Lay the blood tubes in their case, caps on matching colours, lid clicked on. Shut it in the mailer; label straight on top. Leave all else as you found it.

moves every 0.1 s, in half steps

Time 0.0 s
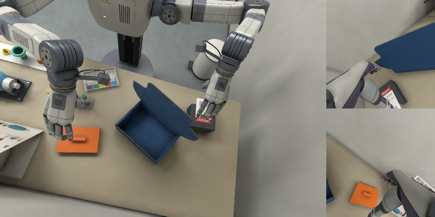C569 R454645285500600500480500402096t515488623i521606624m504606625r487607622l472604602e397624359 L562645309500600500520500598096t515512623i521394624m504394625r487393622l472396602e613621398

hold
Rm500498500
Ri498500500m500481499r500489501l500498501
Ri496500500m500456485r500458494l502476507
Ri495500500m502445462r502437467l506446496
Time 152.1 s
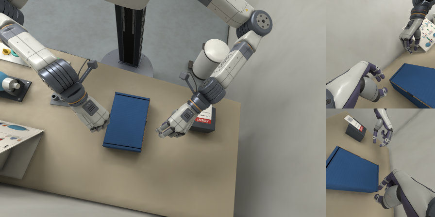C569 R470662288491599486584500446005t515532624i516561625m506544574r490540566l478539560e393626361 L528660284459589480550540577024t515473624i524434625m506434626r490460566l479461559e608618377

L560526495490482499500e520472530
L575528502486480500500e523468540
L586532510482478500500e525466545
L595528523480480502500e524458556
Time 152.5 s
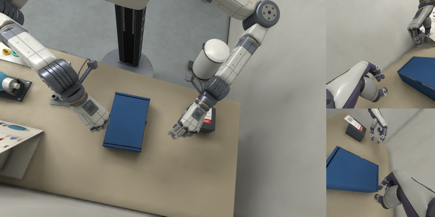C569 R470662288491599486584500446005t515532624i516561625m506544574r490540566l478539560e393626361 L542665284463587467540547579024t515473624i524434625m506434626r490460566l479461559e612612384

R498500500 L601526539478482504500
L605520555479484506500
Re500502500 L603514571477488511500e518452570
L597506588479490512500e517456577
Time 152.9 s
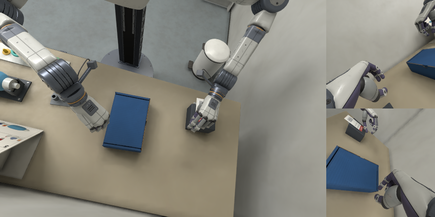C569 R469662288491599486584500446005t515532624i516561625m506544574r490540566l478539560e393626361 L562669293465580451529559575024t515473624i524434625m506434626r490460566l479461559e616602397

L586498601480492516500e511462577
L577496612482496518500e507462576
L561492614484500520500e502468568
L549488611488502521500e499470566
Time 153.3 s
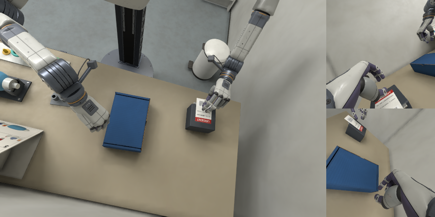C569 R469662288491599486584500446005t515532624i516561625m506544574r490540566l478539560e393626361 L576667314458567439519572567024t515473624i524434625m506434626r490460566l479461559e618595412

L536486607490502521500e497474561
L527486594492502519500e496478551
L519488576494502515500e496484535
L512490553495502513500e497488525
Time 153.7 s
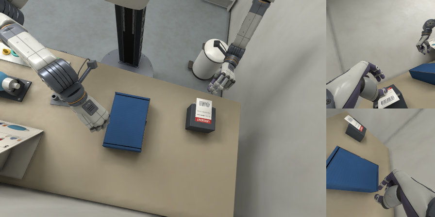C569 R469662288491599486584500446005t515532624i516561625m506544574r490540566l478539560e393626361 L582664333450558436510578562024t515473624i524434625m506434626r490460566l479461559e617590423

L506494532e498494514
hold
hold
hold
